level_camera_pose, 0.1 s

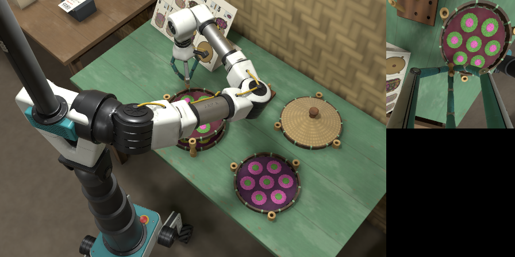R -88 1315 1070, 0 100 1, -79 1 -61, 12, tips 0 -11 198, 12 7 199, -11 7 199. Base. Camera 1494, -4 84 54, 100 5 0
R478829517500600501421501439012t500500500i500500500m500500500 B500500500

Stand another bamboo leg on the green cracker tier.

R462829513500600500421500439000t500511496i482490493m519489492
